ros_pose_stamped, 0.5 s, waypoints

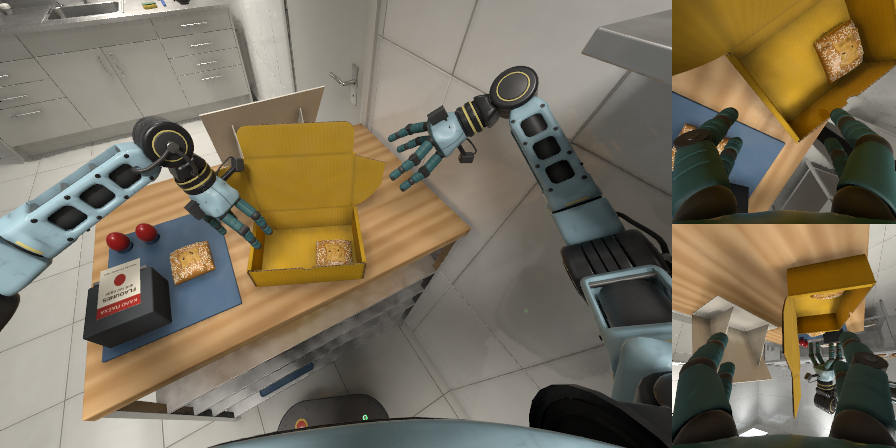R 566 -193 1122, 14 73 -67, -98 21 2, 112, tips 19 -66 131, 19 66 131, -19 66 131, -19 -66 131. L 476 153 1038, -7 -28 -96, -58 -77 26, 96, tips 19 56 131, 19 -56 131, -19 -56 131, -19 56 131. Base. Head -6 52. Camera 129 -8 1480, 61 -7 -79, -11 -99 0
right_pose: {position: {x: 0.5665, y: -0.1934, z: 1.1224}, orientation: {x: -0.572, y: 0.713, z: 0.264, w: 0.308}}
right_gripper: {position: 0.1117}
right_thumb: {thumb_x: 0.0188, thumb_y: -0.0662, thumb_z: 0.1307}
right_index: {index_x: 0.0186, index_y: 0.0663, index_z: 0.1311}
right_middle: {middle_x: -0.0186, middle_y: 0.0662, middle_z: 0.1312}
right_ring: {ring_x: -0.0186, ring_y: -0.0660, ring_z: 0.1308}
left_pose: {position: {x: 0.4763, y: 0.1533, z: 1.0381}, orientation: {x: 0.941, y: -0.306, z: 0.010, w: 0.144}}
left_gripper: {position: 0.0958}
left_thumb: {thumb_x: 0.0187, thumb_y: 0.0561, thumb_z: 0.1310}
left_index: {index_x: 0.0186, index_y: -0.0559, index_z: 0.1313}
left_middle: {middle_x: -0.0186, middle_y: -0.0564, middle_z: 0.1309}
left_ring: {ring_x: -0.0186, ring_y: 0.0559, ring_z: 0.1309}
base: {forward: 0.0000, left: 0.0000, turn_left: 0.000}
head: {pan: -0.106, tilt: 0.907}

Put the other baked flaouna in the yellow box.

right_pose: {position: {x: 0.5665, y: -0.1925, z: 1.1225}, orientation: {x: -0.572, y: 0.713, z: 0.264, w: 0.308}}
right_thumb: {thumb_x: 0.0187, thumb_y: -0.0660, thumb_z: 0.1313}
right_index: {index_x: 0.0186, index_y: 0.0667, index_z: 0.1317}
right_middle: {middle_x: -0.0186, middle_y: 0.0663, middle_z: 0.1312}
right_ring: {ring_x: -0.0186, ring_y: -0.0662, ring_z: 0.1315}
left_pose: {position: {x: 0.4889, y: 0.3154, z: 1.0268}, orientation: {x: 0.831, y: -0.556, z: -0.001, w: 0.000}}
left_gripper: {position: 0.0955}
left_index: {index_x: 0.0186, index_y: -0.0554, index_z: 0.1319}
left_middle: {middle_x: -0.0186, middle_y: -0.0567, middle_z: 0.1309}
left_ring: {ring_x: -0.0186, ring_y: 0.0561, ring_z: 0.1309}
base: {forward: 0.0000, left: -0.0001, turn_left: 0.000}
